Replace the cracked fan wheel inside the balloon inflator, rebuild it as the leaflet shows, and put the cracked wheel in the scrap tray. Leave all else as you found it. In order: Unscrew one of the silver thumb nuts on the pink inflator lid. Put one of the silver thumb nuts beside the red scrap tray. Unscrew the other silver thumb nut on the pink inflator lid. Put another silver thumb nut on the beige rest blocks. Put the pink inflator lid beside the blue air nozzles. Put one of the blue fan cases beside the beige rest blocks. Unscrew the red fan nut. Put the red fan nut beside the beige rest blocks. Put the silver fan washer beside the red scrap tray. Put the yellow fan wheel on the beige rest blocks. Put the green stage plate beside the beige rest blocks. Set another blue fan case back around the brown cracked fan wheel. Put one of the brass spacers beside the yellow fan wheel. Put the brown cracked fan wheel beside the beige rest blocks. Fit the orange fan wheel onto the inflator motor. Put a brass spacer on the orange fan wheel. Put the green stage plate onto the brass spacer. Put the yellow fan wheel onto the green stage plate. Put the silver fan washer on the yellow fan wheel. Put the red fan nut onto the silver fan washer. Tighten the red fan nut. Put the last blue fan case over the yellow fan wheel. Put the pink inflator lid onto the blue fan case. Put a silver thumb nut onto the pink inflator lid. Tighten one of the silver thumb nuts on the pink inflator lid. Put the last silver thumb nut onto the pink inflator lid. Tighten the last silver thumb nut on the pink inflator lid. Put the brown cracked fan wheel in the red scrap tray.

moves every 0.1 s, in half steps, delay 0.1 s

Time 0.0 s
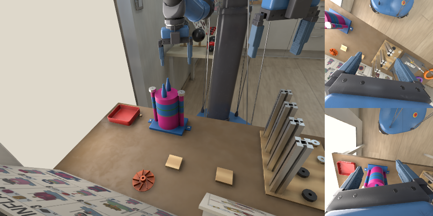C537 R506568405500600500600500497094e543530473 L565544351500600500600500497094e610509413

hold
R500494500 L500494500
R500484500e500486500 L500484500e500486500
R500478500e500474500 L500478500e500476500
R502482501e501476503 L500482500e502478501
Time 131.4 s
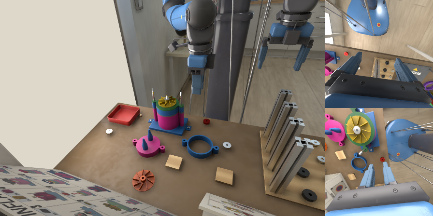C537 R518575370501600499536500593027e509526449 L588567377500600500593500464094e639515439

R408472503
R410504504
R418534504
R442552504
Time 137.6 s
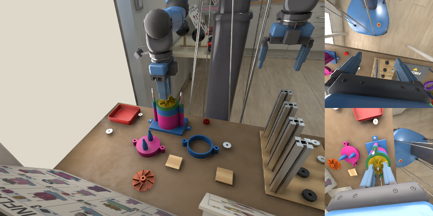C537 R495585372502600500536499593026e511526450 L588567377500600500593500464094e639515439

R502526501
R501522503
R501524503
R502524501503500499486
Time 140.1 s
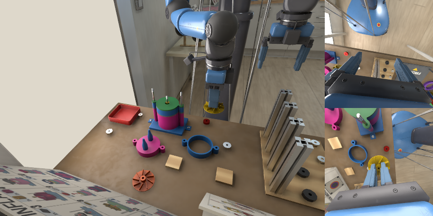C537 R536591357502600500536499593015e512526433 L588567377500600500593500464094e639515439

R516598495
R507586498
R504566499
R502544501
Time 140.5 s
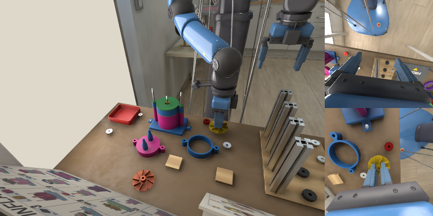C537 R540611356502600501536499593015e515525427 L588567377500600500593500464094e639515439

R500526500
R499520502498500499514
R499520502501500498510
hold
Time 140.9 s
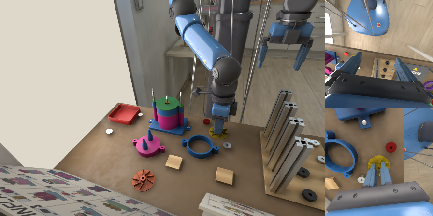C537 R540614356502600499536500593015e515525425 L588567378500600500593500464094e639515439

hold
hold
R497520503
hold
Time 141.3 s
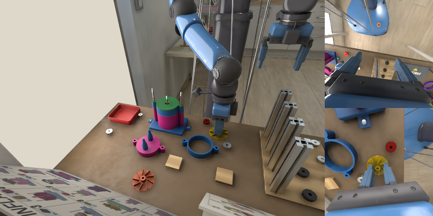C537 R540614356501600500536500593026e515525426 L588567377500600500593500464094e639515439

hold
R497504503
R494486504501500498540
R485458506501500498540
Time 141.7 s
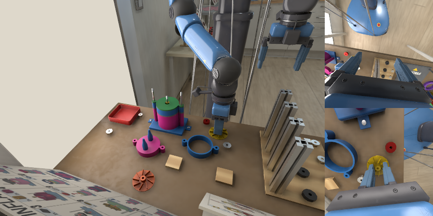C537 R540613356502600500536499593025e515525427 L588567377500600500593500464094e639515439

R472434510501500498540
R449432519500500500540
R430436525500500500540
R419446528502500501536
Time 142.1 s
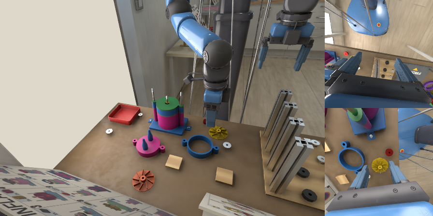C537 R529599360503600500536499593065e511527437 L588567377500600500593500464094e639515439

R413456528
R410464529
R408472530499500502500
R409480533
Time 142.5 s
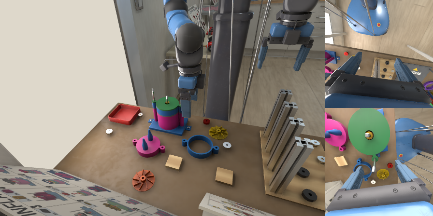C537 R510591366503600500536499593094e509527446 L588567377500600500593500464094e639515439

R415488533501500503500
R435502525
R455514515
R477518507
